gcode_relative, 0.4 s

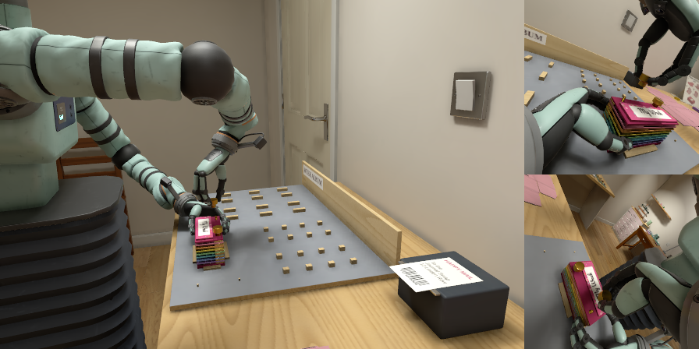R 374 -99 130, -1 0 -100, -92 -39 0, 14, tips 13 24 104, 21 51 106, 5 50 105. L 363 -72 45, -11 -93 -34, -99 11 1, 58, tips 13 -4 104, 18 -74 105, 3 -74 105. Base. Camera 271 -861 392, 27 92 -27, 96 -29 -4

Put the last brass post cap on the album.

T1 G91 G1 X5.6 Y13.6 Z-8.9 A-0.1 B-0.1 C7.6 S0.5
T2 G91 G1 X-0.1 Y0.4 Z0.1 A0.0 B0.0 C0.0 S57.1
